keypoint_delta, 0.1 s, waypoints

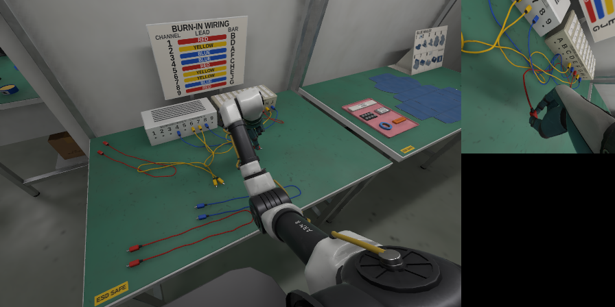R 112 514 534, 40 87 -27, -16 36 92, 0, tips 19 36 123, 16 58 124, 7 45 63, -10 43 56, -22 42 51. Base. Head -25 44. Camera 1435, 1 73 69, 100 -2 0

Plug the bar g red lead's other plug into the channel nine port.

R498498503506508540495505527t502521491i504480491m500500500r500500500l500500500 B500501500 E505500
